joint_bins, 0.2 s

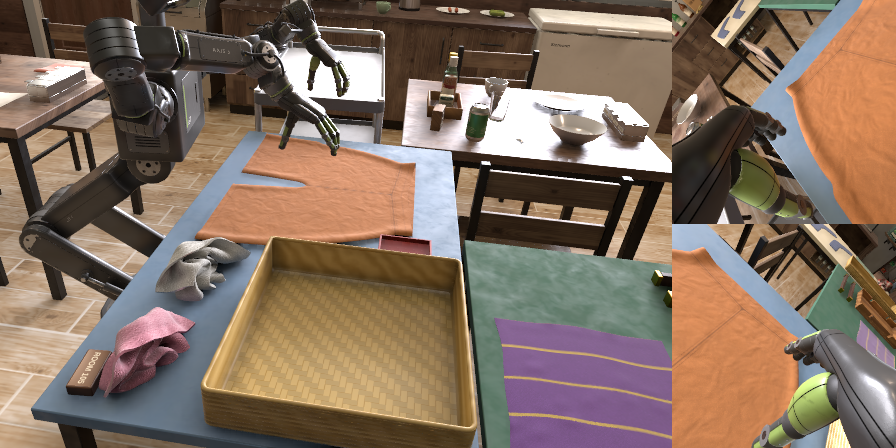R joints -10 130 25 123 99 -52 55, 427 -262 175, 0 0 -100, 100 0 0, 96, tips 15 -12 123, 21 106 124, 4 106 125, -13 107 122, -28 104 102. L joints 94 48 -62 115 81 -89 39, 457 149 183, 1 1 -100, -90 43 0, 84, tips 15 1 126, 21 -97 126, 4 -99 125, -12 -100 122, -28 -100 104. Torso joints 241. Base. Camera 474 -1408 667, 2 85 -52, 100 1 5

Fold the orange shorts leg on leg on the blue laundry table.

128 128 128 128 128 128 128 255 128 128 128 128 128 128 128 128 128 128 128 128 128 128 128 121 139 135 136 142 136 107 214 128 126 129 128 129 127 128 129 128 128 129 128 128 129 128 128 128 128 128
